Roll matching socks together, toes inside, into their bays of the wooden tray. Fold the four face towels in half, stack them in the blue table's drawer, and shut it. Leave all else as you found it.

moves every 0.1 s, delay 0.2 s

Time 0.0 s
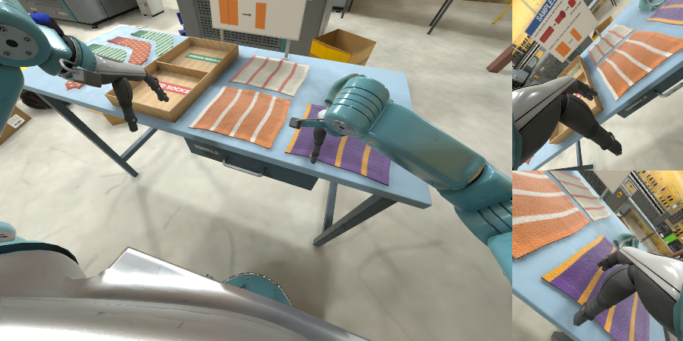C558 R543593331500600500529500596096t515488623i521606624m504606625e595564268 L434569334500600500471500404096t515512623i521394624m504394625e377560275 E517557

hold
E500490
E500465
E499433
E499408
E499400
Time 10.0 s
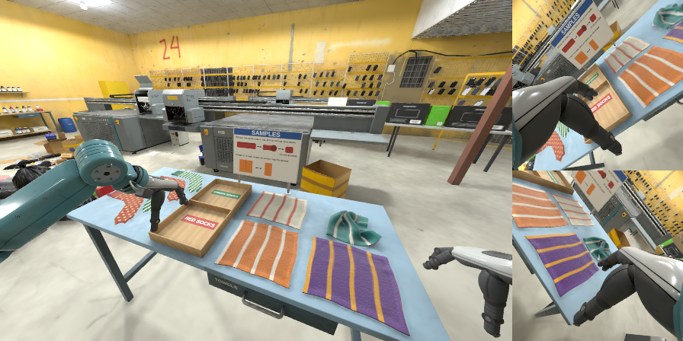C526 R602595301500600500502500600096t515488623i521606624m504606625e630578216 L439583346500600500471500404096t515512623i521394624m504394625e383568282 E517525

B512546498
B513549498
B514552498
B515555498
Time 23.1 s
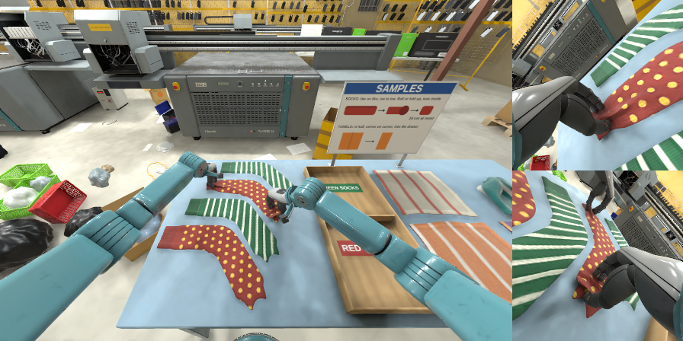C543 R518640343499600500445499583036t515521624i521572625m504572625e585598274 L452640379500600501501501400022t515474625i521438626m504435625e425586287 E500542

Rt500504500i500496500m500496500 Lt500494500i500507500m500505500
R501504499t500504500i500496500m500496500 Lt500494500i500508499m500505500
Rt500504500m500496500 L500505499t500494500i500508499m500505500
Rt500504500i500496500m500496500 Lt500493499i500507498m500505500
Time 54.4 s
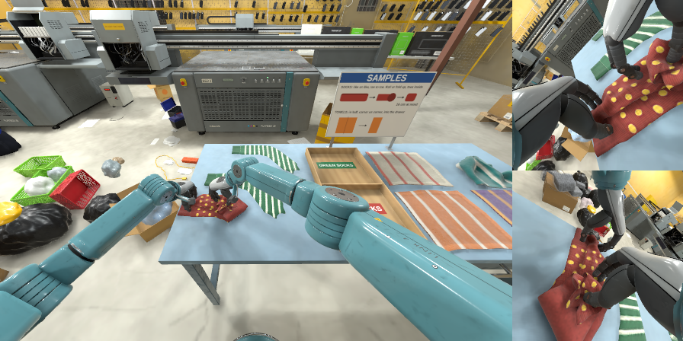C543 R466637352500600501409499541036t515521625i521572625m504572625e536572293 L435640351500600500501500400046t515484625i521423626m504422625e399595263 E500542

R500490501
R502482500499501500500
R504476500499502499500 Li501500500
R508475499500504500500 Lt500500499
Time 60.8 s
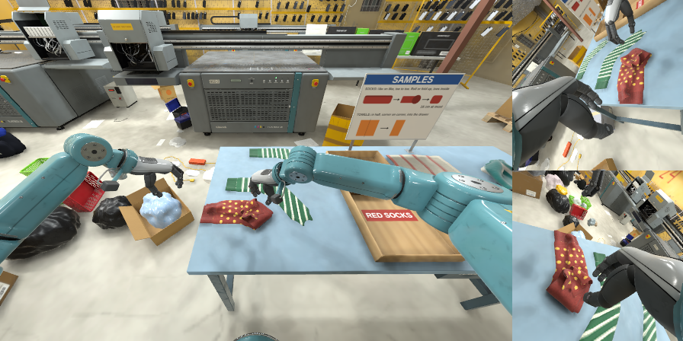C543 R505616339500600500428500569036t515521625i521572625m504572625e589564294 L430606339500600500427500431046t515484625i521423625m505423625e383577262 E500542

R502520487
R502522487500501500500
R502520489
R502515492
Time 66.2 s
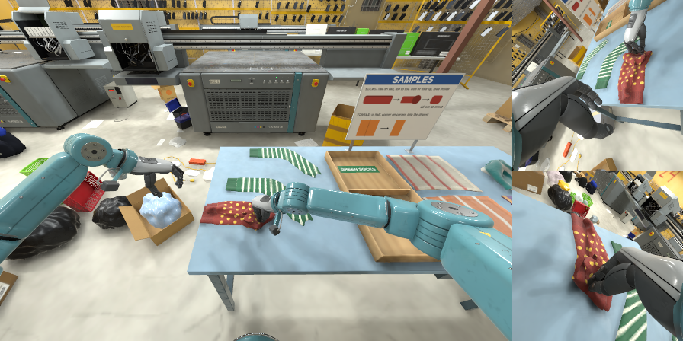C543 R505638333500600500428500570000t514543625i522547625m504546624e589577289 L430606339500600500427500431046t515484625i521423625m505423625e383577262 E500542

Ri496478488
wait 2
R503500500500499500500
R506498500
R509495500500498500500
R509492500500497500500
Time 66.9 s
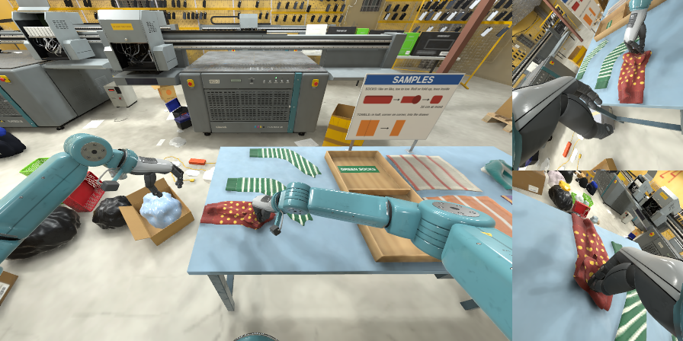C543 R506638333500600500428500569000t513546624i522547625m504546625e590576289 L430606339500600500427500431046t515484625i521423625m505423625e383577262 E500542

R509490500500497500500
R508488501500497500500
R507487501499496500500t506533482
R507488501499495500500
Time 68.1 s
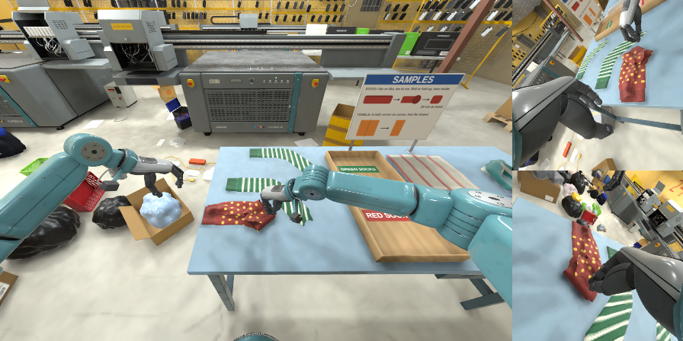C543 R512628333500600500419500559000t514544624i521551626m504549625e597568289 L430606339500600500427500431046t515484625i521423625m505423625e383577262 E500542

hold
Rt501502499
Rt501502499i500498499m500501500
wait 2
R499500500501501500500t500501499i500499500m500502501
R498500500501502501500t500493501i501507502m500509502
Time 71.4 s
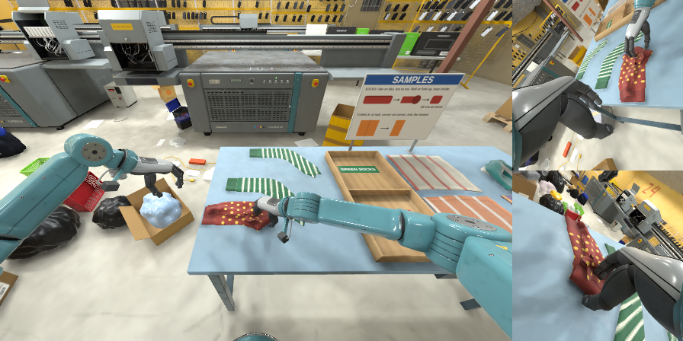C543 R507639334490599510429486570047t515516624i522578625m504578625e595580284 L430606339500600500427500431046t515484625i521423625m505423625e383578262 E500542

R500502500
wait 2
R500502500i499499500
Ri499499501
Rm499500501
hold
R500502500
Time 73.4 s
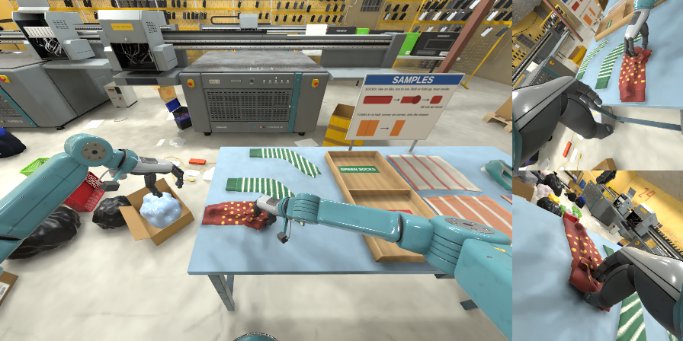C543 R506639335487598513430482569031t515523624i521567625m504569625e594582283 L430606339500600500427500431046t515484625i521423625m505423625e383578262 E500542

R499503502503500503500t500504500i501496500m500495500
R499503502504500504500t500505500i501495500m500495500
R499503501504500504500i500495500m500495500
R499503501505500505500t500505500i500495500m500495500
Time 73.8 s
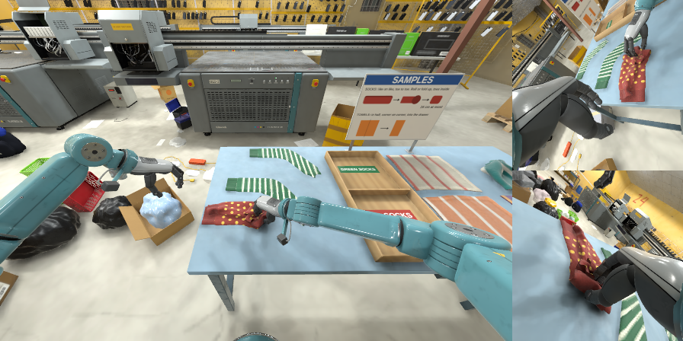C543 R505639336483597517431476568022t516526624i521562625m504564625e595584282 L430606339500600500427500431046t515484625i521423625m505423625e383578262 E500542

R499503501507500507500t500505500i500495500m500495500
R499503501507500507500i500494500m500495500
R500503501506500506500t500505500i500494500m500495500
R500503501504500504500t500505500i500493500m500494500
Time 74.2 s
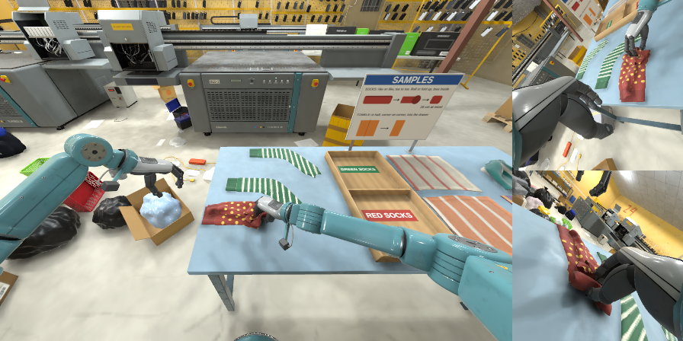C543 R504639337473593526434463565011t516532625i521557626m504559626e596589276 L430606339500600500427500431046t515484625i521423625m505423625e383578262 E500542

Rt499501500i500492499m500494500
Ri499494498m501493499
R500503500i499496498m501492498
Rt500505499i499496499
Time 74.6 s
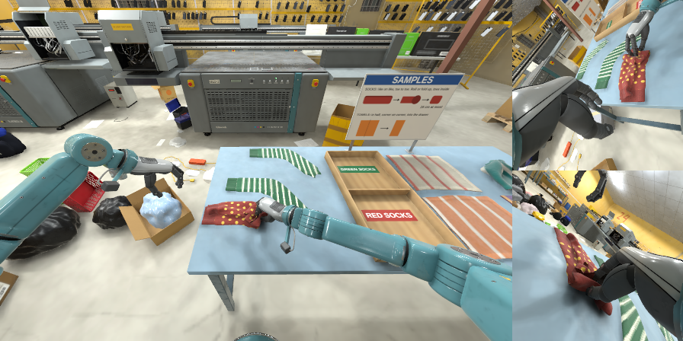C543 R504638337470591529435458564008t515531625i522553626m504555627e597591274 L430606339500600500427500431046t515484625i521423625m505423625e383578262 E500542

R501504500t501520494i499487495m500493496
Rt503533487i498479490m501489493
Rt505540481i497473486m501486491
Ri496474486m501486492
hold
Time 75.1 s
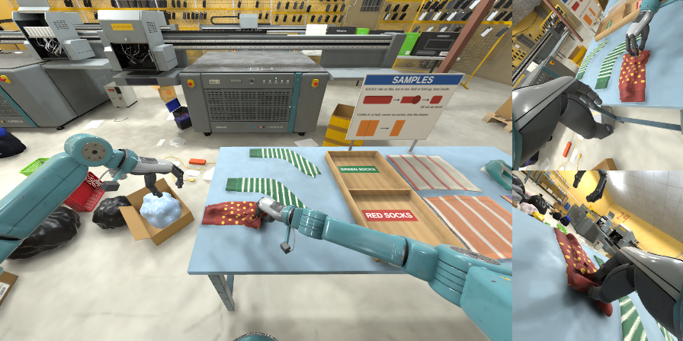C543 R504639337470591529435458564005t515532625i522551626m504553626e597591274 L430606339500600500427500431046t515484625i521423625m505423625e383578262 E500542

hold
R500503500500500500500i496473486
hold
Rm500485492
Rt505538482
hold
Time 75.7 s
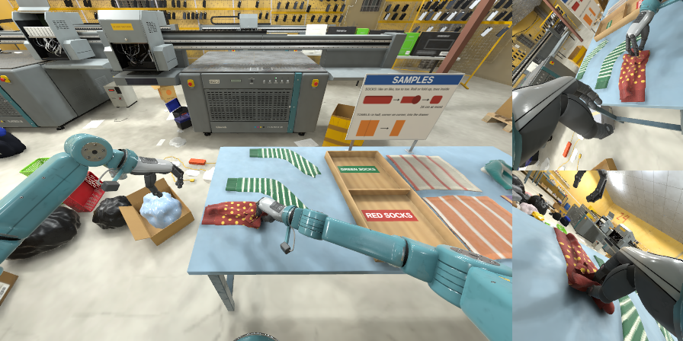C543 R504639337469591529435458564004t515533625i522550626m506553626e597592273 L430606339500600500427500431046t515484625i521423625m505423625e383578262 E500542

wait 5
R503502500499499499500
R507500499499498498500
R510497499498496497500
R511493500497495497500
R509490501497494496500
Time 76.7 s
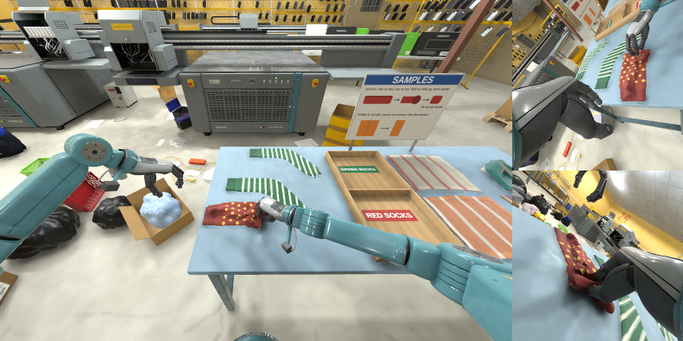C543 R505638337470591528434459563004t515533625i522550626m506553626e598590274 L430606339500600500427500431046t515484625i521423625m505423625e383578262 E500542

R507488502496493495500
R505486502495493495500
R504485502495493494500
R502485502495493493500
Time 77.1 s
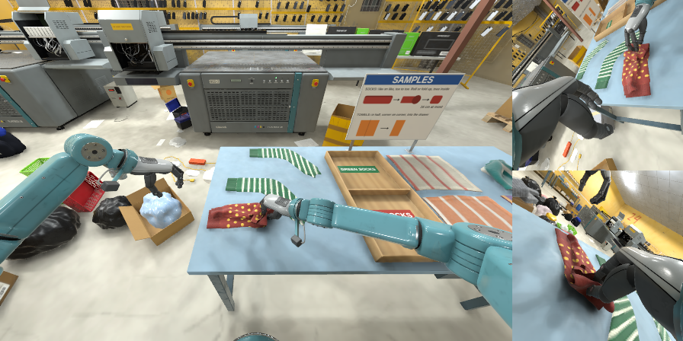C543 R509635336473594522427466559004t515533625i522550626m506553626e602579280 L430606339500600500427500431046t515484625i521423625m505423625e383578262 E500542

R499486503495493493500
R496487503496494493500
R493487503496494494500
R491488502496495495500e483472515
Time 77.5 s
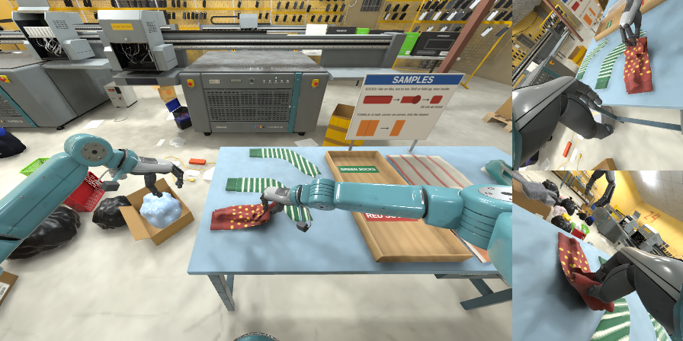C543 R510629337481597513418477553004t515533625i522550626m506553626e600563289 L430606339500600500427500431046t515484625i521423625m505423625e383578262 E500542

R489490502497496495500
R488492502497496495500
R489494502498497496500
R491495502499498498500
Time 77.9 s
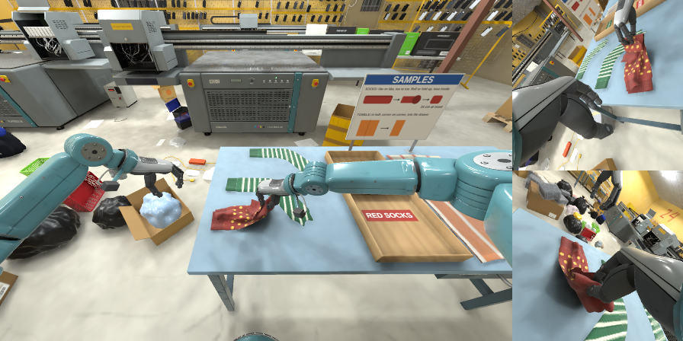C543 R507624338488599507413486547004t515533625i522550626m506553626e593551295 L430606339500600500427500431046t515484625i521423625m505423625e383577262 E500542

R494497501499499499500
hold
R499500500
hold
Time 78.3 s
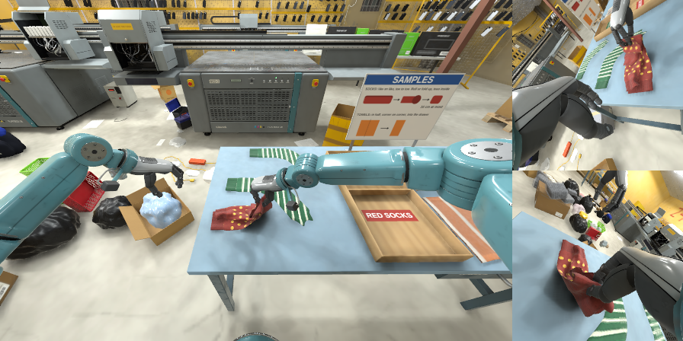C543 R503621339492600504411491544003t515533625i522550626m506553626e588549297 L430606339500600500427500431046t515484625i521423625m505423625e383577262 E500542

hold
hold
hold
hold
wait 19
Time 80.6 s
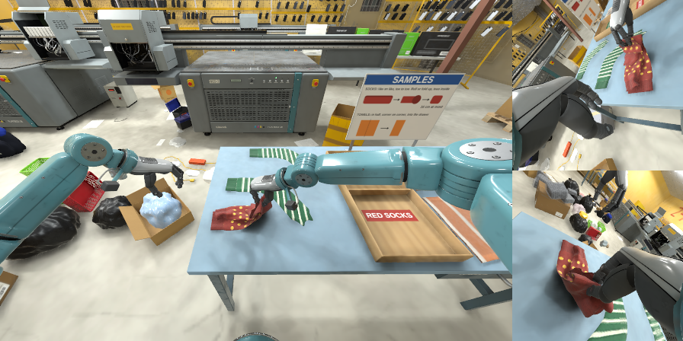C543 R503622339492600504411491545003t515533625i522550626m506553626e588549297 L430606339500600500427500431046t515484625i521423625m505423625e383577262 E500542

hold
Rm499485492
hold
Rt506539482
Ri496474486
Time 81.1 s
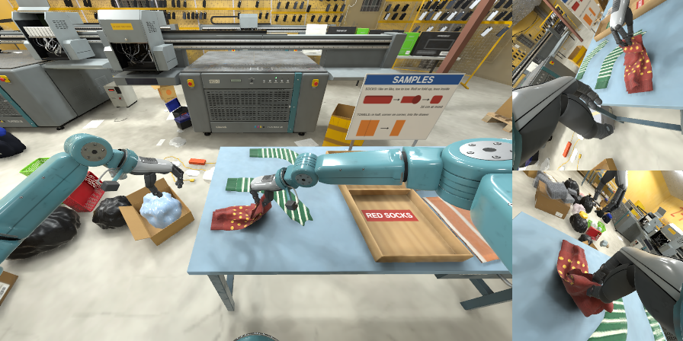C543 R503622339492600504411491545003t514533625i522550625m506552626e588549297 L430606339500600500427500431046t515484625i521423625m505423625e383577262 E500542

Rm501485492
hold
Rt507540481
hold
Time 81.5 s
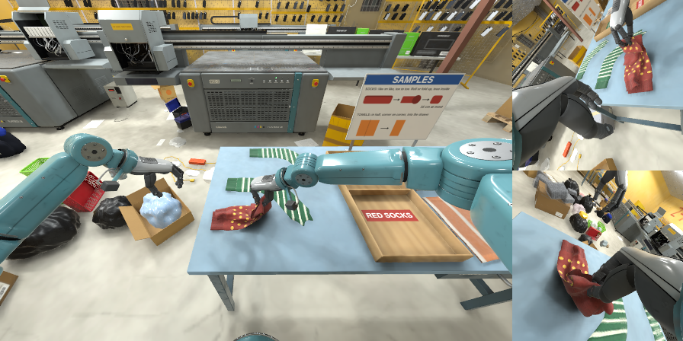C543 R503622339492600504411491545003t513533625i521549625m503552626e588549297 L430606339500600500427500431046t515484625i521423625m505423625e383577262 E500542

hold
hold
hold
hold
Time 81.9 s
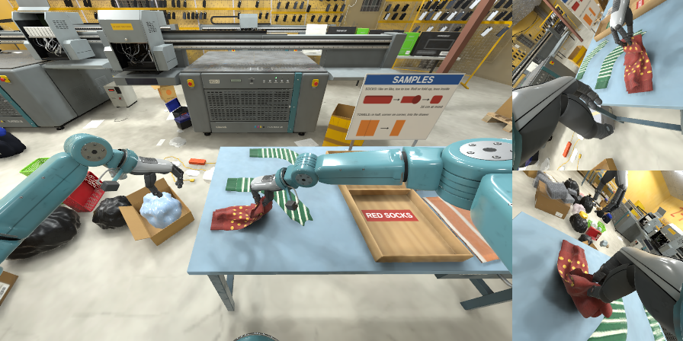C543 R503622339492600504411491544002t513533625i521549625m501551626e588549297 L430606339500600500427500431046t515484625i521423625m505423625e383577262 E500542

R496500500500499499500
R492500500499497498500
R488501500498496497500m504485492
R486502501498496497500
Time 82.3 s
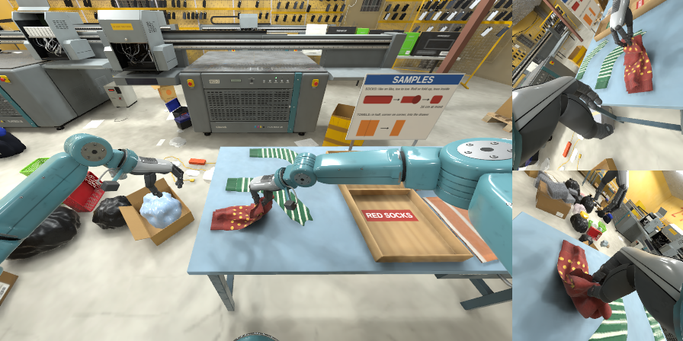C543 R501622339494600503410493543002t513533625i522549625m501551626e586549298 L430606339500600500427500431046t515484625i521423625m505423625e383577262 E500542

R485503500499496497500
R485504500499495497500
R486505500499495496500
R486506500499495496500
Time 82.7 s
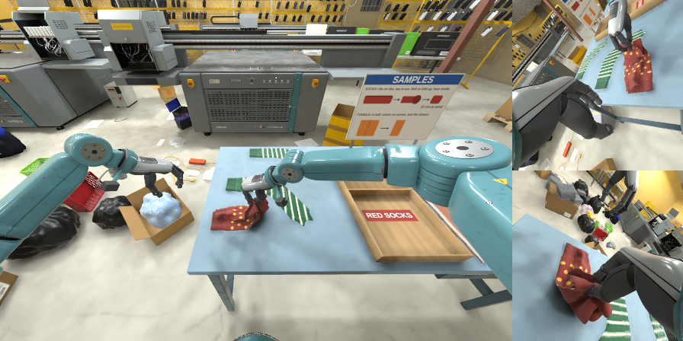C543 R496623339498600501407497538002t513533625i522549625m504552627e581550299 L430606339500600500427500431046t515484625i521423625m505423625e383577262 E500542

R486506499499495497500
R487508499499496497500
R488509499499496497500
R489510499499496497500
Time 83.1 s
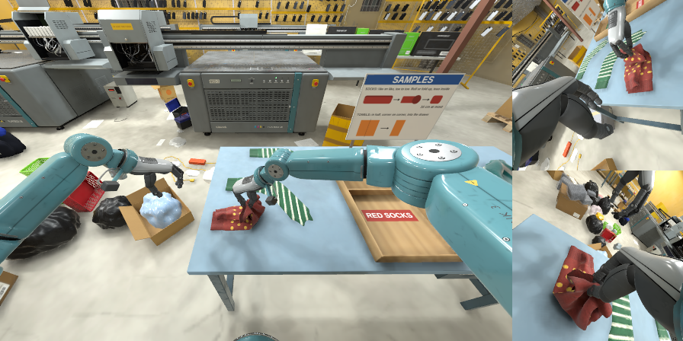C543 R490625338503600499405503531002t513533625i522549625m504552627e573552301 L430606339500600500427500431046t515484625i521423625m505423625e383577262 E500542

R491511499499496498500
R492512499500496499500e487507500
R495513499500496499500e489507500
R497513499
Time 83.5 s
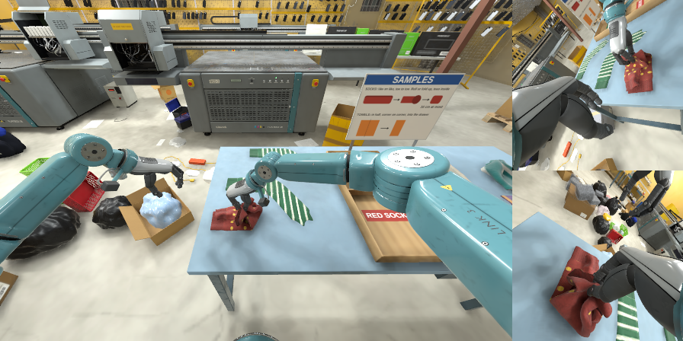C543 R485630338507600498403507524002t513533625i522549625m504552627e564557301 L430606339500600500427500431046t515484625i521423625m505423625e383577262 E500542

R498509500500499500500
R499505500
R500503500500499500500
R500502500
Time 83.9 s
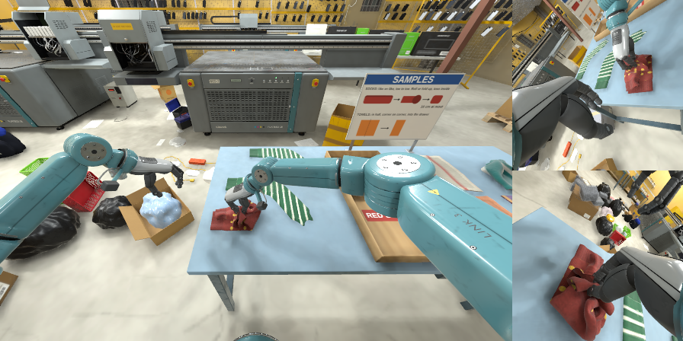C543 R484634337507600498403507522002t513533625i522549625m504552627e562559301 L430606339500600500427500431046t515484625i521423625m505423625e383577262 E500542

hold
hold
R499501500t506539482i496475486
R497500501t505528488i498485492m501492494
R496500501t502508497i499504499m500507499
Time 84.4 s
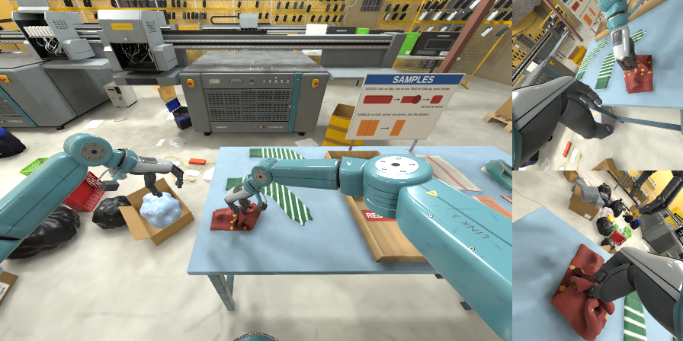C543 R484635338507600498403508521002t513533625i522549625m504552627e562560301 L430606339500600500427500431046t515484625i521423625m505423625e383577262 E500542

R496500501t502492500i500517501m500516500
R496501501t502489500i501518500m500514499
R496500501t502487500i501516498m500513498
R496500500t501491500i500508499m500505499
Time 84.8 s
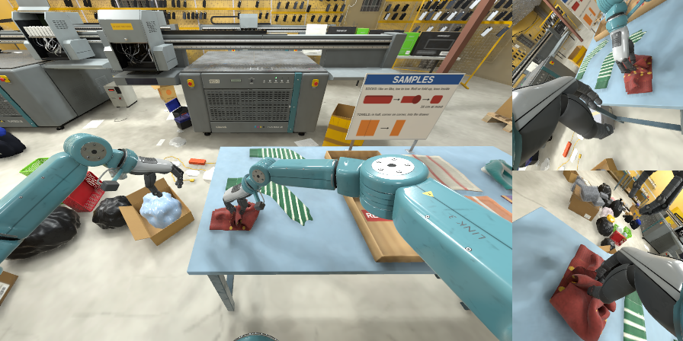C543 R483635338507600498403508521014t514532624i521560626m504562626e560560301 L430606339500600500427500431046t515484625i521423625m505423625e383577262 E500542

R496500501t500498500i500502500
R497500501i500498500m500499500
R497500501t500506500i499500500m500500499
R496500501t500511498i500497499m500498499
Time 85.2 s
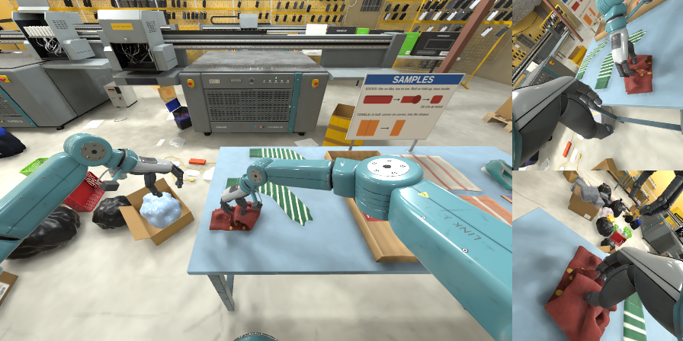C543 R481635338507600498403508521033t515522624i521571625m504570625e558560301 L430606339500600500427500431046t515484625i521423625m505423625e383577262 E500542

R496500501t500502500i500499500m500499500
Rt500504499i500496500m500498500
R499500500t500505499i500495499m500497500
Rt500504499i500496499
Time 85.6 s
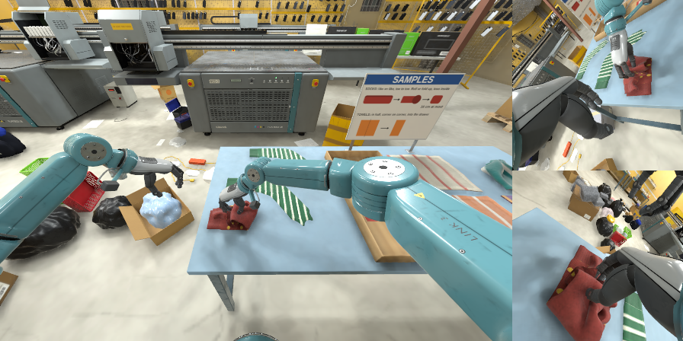C543 R480635339507600498403508521025t515529624i521569625m504569625e557561300 L430606339500600500427500431046t515484625i521423625m505423625e383577262 E500542

Rt500501500i500499500
Rt500498501
Rt500497501i500501501
Rm500500501
R501495500500500501500t500497501i500502501m500502501
R501489500t500492501i500507501m500507501
